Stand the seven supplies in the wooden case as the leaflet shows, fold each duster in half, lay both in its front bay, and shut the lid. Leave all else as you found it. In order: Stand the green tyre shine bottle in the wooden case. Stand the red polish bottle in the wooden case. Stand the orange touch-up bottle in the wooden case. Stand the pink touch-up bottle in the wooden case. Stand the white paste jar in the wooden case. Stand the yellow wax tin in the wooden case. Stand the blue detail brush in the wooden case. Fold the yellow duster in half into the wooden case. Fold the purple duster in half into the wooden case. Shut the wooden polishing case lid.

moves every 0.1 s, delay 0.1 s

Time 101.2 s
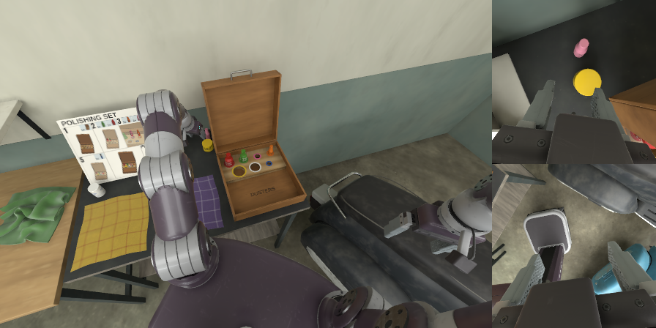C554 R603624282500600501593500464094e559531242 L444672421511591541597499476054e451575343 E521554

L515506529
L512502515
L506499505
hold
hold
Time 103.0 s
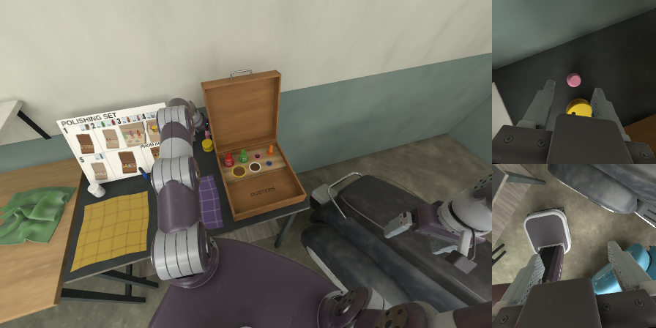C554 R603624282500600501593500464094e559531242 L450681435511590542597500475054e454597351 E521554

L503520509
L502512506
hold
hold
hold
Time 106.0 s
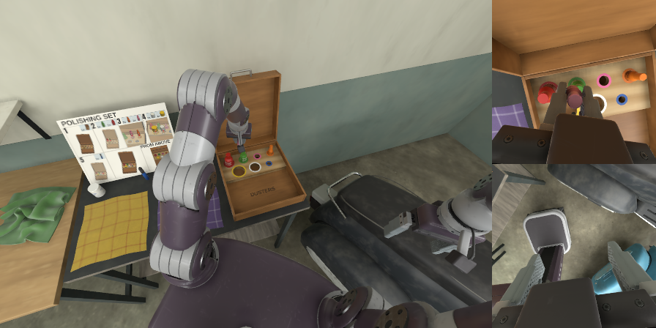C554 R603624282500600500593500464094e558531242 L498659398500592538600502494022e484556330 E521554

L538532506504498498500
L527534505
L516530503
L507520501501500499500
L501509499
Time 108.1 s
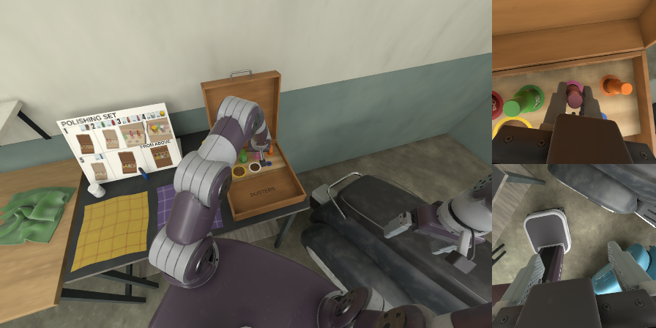C554 R602624282500600501593500464094e558532242 L516683402501590543600500498022e497576337 E521554

hold
L499499499
hold
L499500499
L499504499
L499508499
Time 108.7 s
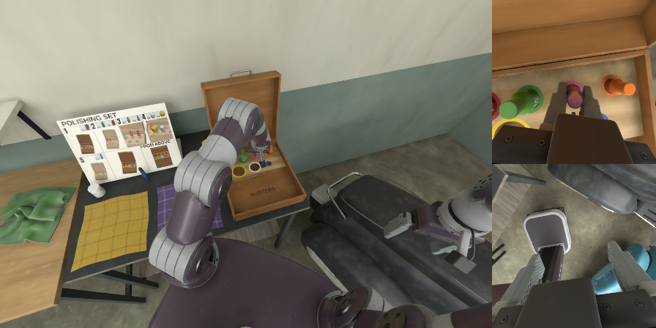C554 R602624282500600501593500464094e558532242 L516684402501590544600500498022e497577337 E521554

L500509499
L500507499500500500510
hold
hold
hold
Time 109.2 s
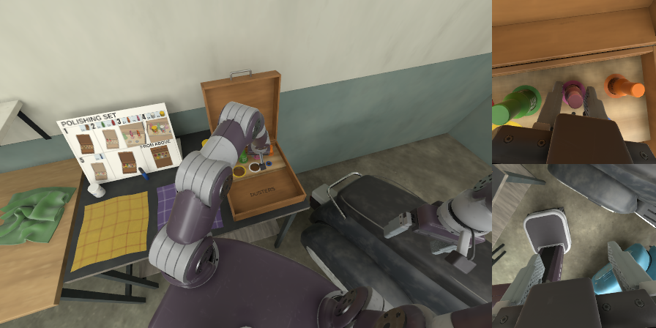C554 R602624282500600501593500464094e558532242 L516687401501590543600500498032e498580338 E521554

L499498500
L499492500
L499485499
L500478499
L499474499
L492470496
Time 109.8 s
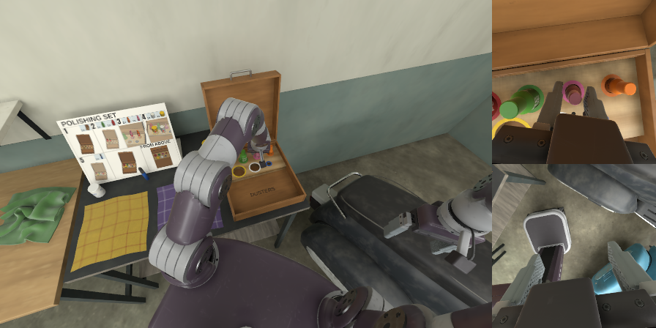C554 R602624282500600500593500464094e558532242 L516682402501590544600500498032e497576337 E521554

L482468494500499500507
L467471489498498501500
L455478485495497501533
L447487482491495501500
L445493481489494501506
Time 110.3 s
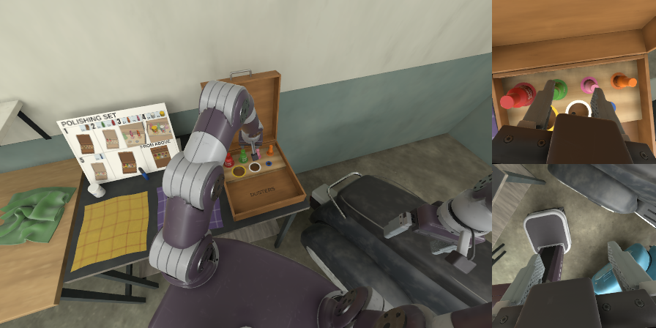C554 R602624282500600501593500464094e558532242 L502667397499592540600501501067e486559332 E521554

L444497481490492501500
L444498481493491500500
L444499481495490499500
L444500482496489499500
L444500482497488499500
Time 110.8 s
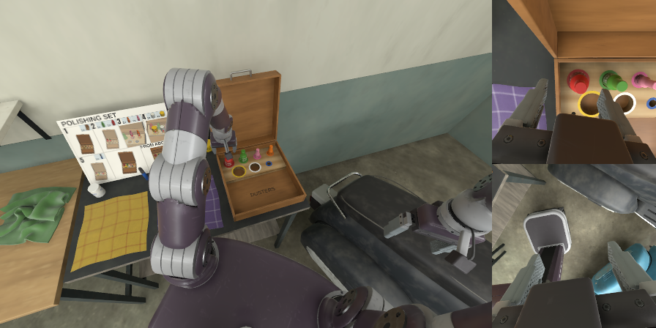C554 R603624282500600501593500464094e558532242 L476666389495596528599501513073e474555331 E521554

L444500482497488499500
L444500482498488499500
L444500482498488499500
L444499483499488499500
L444499483499488500500
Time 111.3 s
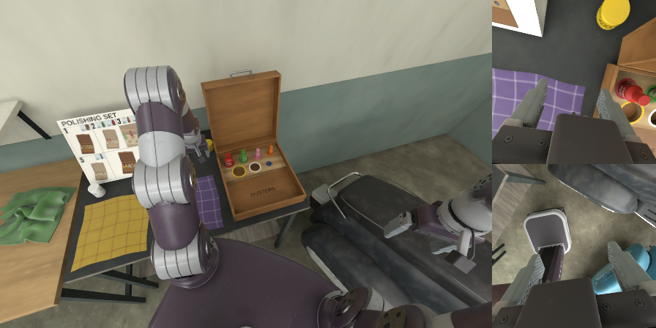C554 R603624282500600501593500464094e559532242 L445666380493597522594499535073e455553328 E521554

L444499483499487500500
L444499483500487500500
L444499483501487501500
L444500483502487501500
L444500483502488502500
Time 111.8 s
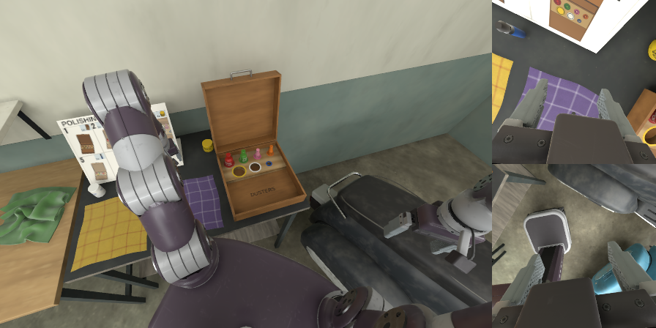C554 R603624282500600501593500464094e559532242 L416666372489597521583498555073e440554323 E521554

L444499483502488503500
L444499483501488503500
L444499482501488502500
L443499482500489502500
L443499482500489501500
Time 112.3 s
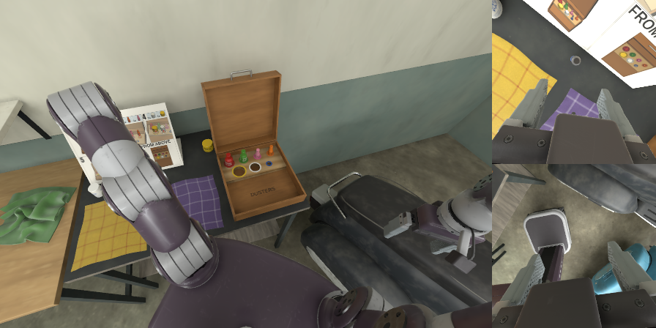C554 R603624282500600501593500464094e559532242 L390666365483596521572498570073e429557319 E521554

L444500483499489501500
L445501482498490500500
L445504482498491500500
L446508483499491500500
L448514484499493501500
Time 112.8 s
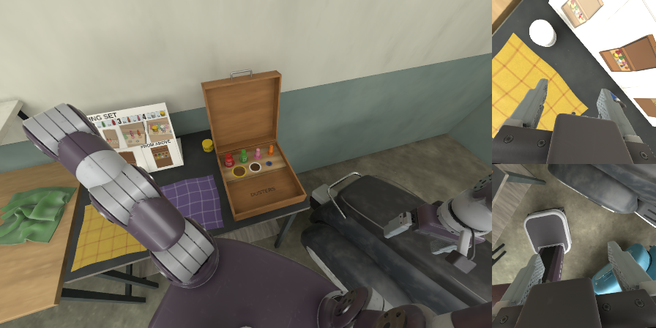C554 R603624282500600501593500464094e559532242 L359667356481597515557499582073e412569314 E521554

L453520485499495501500
L467525489499497501500
L481526493
L493517497
hold
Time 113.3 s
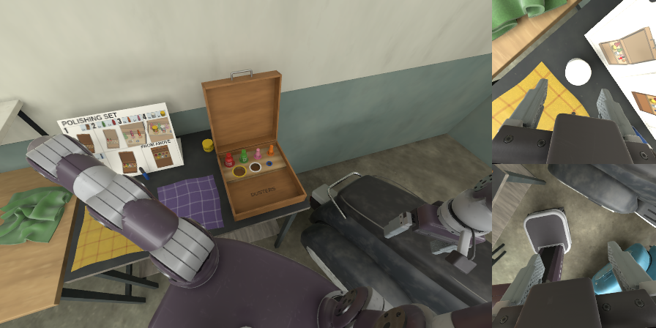C554 R603624282500600501593500464094e559532242 L341678350480597512552500586073e403585313 E521554

hold
hold
hold
hold
hold
L502499500
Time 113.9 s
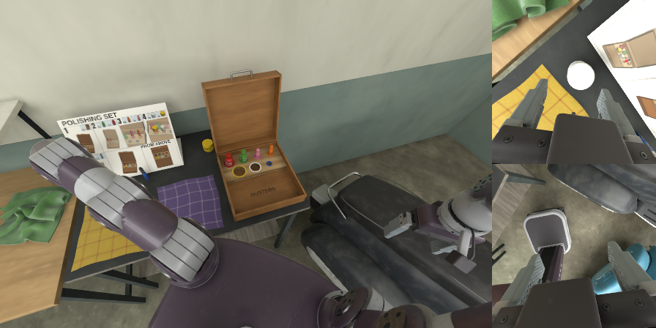C554 R603624282500600501593500464094e559532242 L341679350479597513552500586073e403585313 E521554

hold
hold
hold
L495507507
L490516514
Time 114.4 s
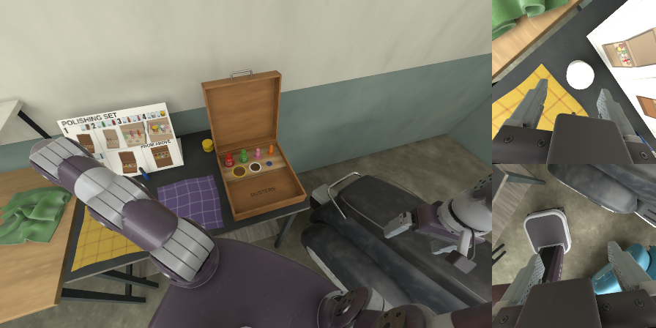C554 R603624282500600501593500464094e559532242 L341679351479597513552500586073e403585313 E521554

L490523513
L493522507
L498514502
hold
hold
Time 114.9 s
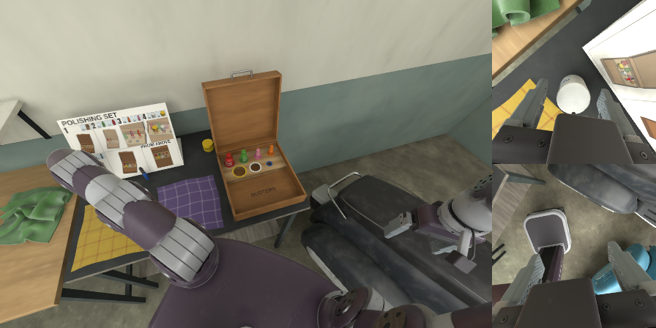C554 R603624282500600501593500464094e559532242 L338689355480597512552500586073e401599315 E521554

L500498499500500500460
L500499499500500500460
L500499500500500500460
L501500500500500500490
L502498499500500500490
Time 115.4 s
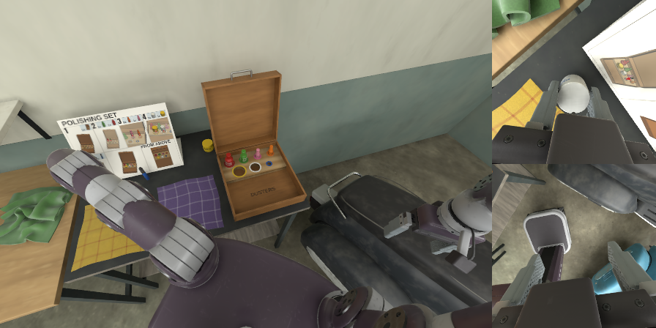C554 R603624282500600501593500464094e559532242 L337688355480597512552500586043e401599316 E521554

L507490493500500500490
L515481487
L529475485500501500500
L544475487500502500500
L553480491500505500500
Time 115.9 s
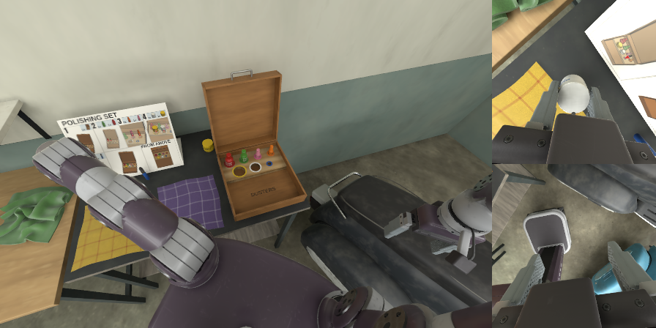C554 R603624282501600500593500464094e559532242 L348680350479597513553500585043e406580313 E521554

L557486495499508499500
L559492499499510497500
L559494501498510497500
L560495502497511496500
L560495503496512495500
